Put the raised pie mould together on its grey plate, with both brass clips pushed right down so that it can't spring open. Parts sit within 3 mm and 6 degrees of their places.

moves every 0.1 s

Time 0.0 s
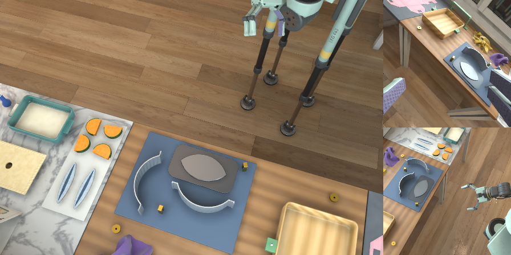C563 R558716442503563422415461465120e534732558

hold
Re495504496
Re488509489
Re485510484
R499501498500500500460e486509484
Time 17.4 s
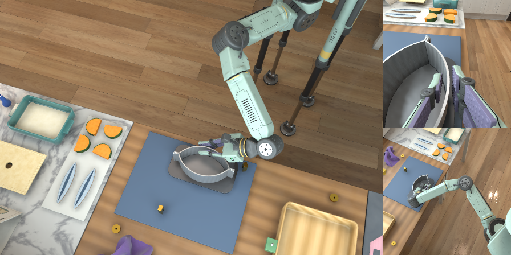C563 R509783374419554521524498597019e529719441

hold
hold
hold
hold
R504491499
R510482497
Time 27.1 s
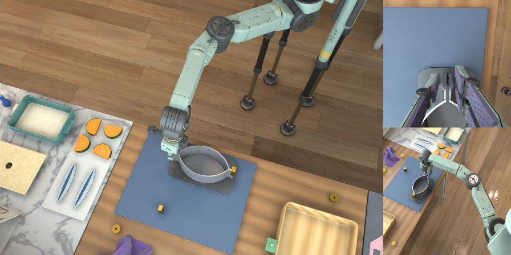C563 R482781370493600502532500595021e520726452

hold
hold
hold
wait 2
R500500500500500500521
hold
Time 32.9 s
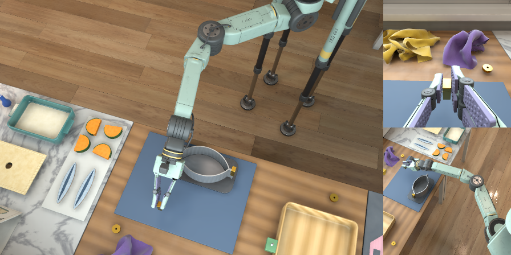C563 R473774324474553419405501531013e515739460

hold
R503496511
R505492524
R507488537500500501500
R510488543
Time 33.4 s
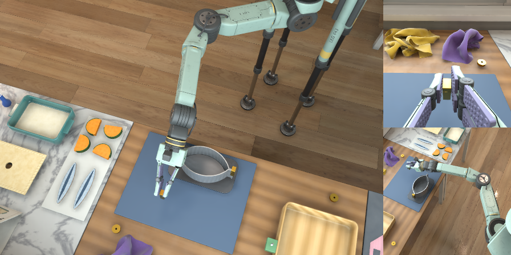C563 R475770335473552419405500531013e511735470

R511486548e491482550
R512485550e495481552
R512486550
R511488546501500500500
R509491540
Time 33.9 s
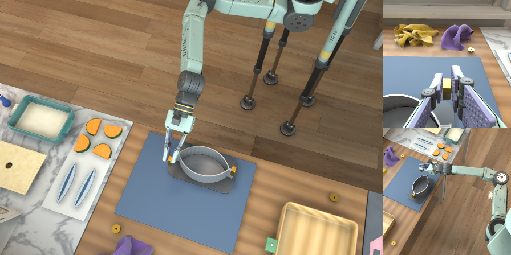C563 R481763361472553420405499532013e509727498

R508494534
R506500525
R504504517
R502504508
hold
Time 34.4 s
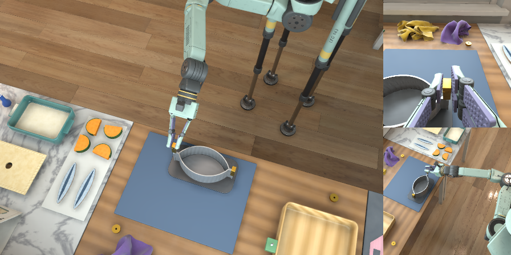C563 R484764371473553420405499531013e510726510

hold
hold
R499505500500499500500
R499509500
R499511500
R500511500
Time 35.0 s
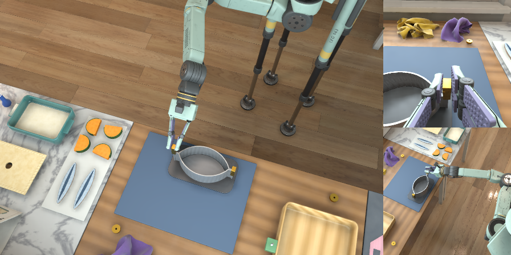C563 R483767371474553419405499531013e510728510

R501512500e499505500
R501515500e499506500
R500515500
R500512500
R500508500
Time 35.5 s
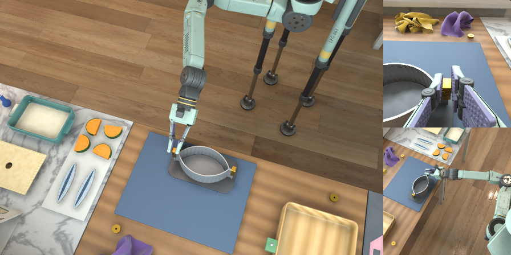C563 R483774371474553419405499530013e509732510

R500505500500499501514
hold
R500499500500500500518
R500498500
hold
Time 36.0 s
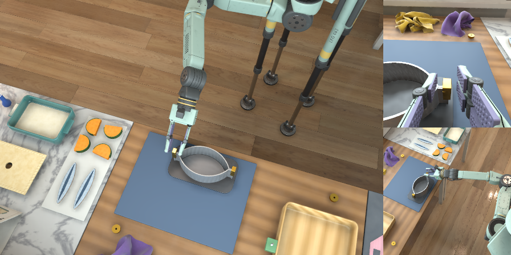C563 R484775371474553419405499530032e509733510

hold
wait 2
R501491504
R503482508500500500540
R505472513500501500540
R508468517500501500540
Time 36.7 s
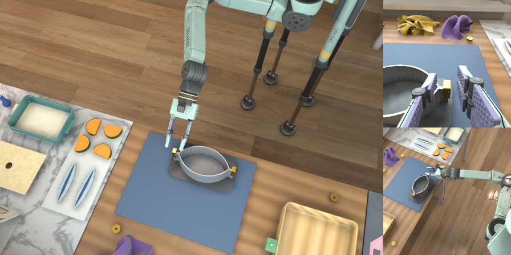C563 R485768374473553419405499531036e510728513

R513464522500504499540e510475522
R518465526500506499540e512475523
R520470524500507499540e512479522
R520476522500506500540e511483519
R517482518500505500540e509488516
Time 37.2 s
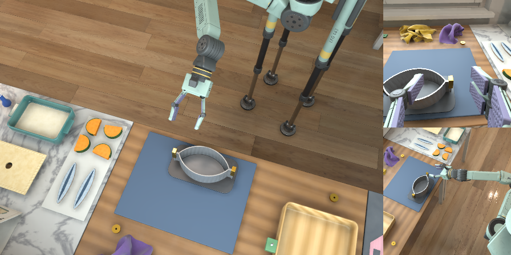C563 R494751387466553422408500540079e516717525

R513487514500503499540e508490512
R507493508500501499533
hold
hold
hold
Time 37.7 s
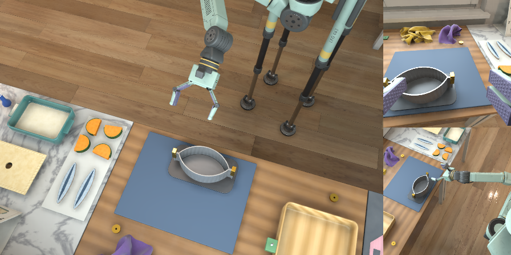C563 R497747390464553423409500542120e519714528

hold
hold
hold
hold
hold
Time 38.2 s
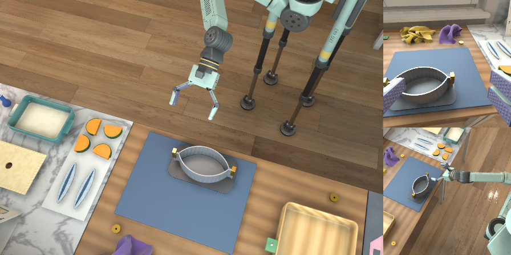C563 R497747390464553423409500542120e519714528

hold
hold
hold
hold
hold
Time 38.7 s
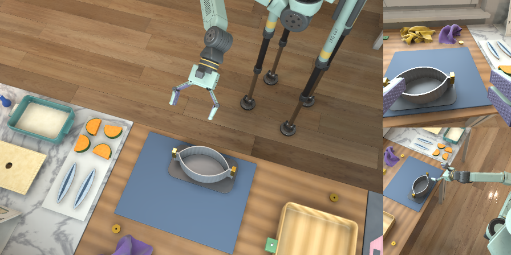C563 R497747390464553423409500542120e519714528

done
